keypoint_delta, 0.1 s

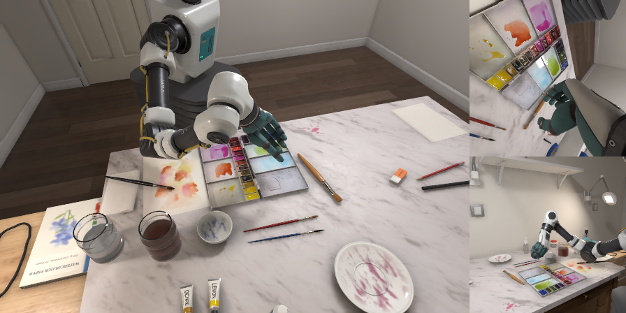R 85 461 471, 65 68 -33, -4 47 88, 36, tips 15 21 124, 21 72 126, 4 73 126, -12 73 122, -27 75 109. Camera 577, -3 70 71, 100 5 0

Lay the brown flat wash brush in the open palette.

R523497499477518496490505492t500500500i500499499m500500500r500501500l500500500
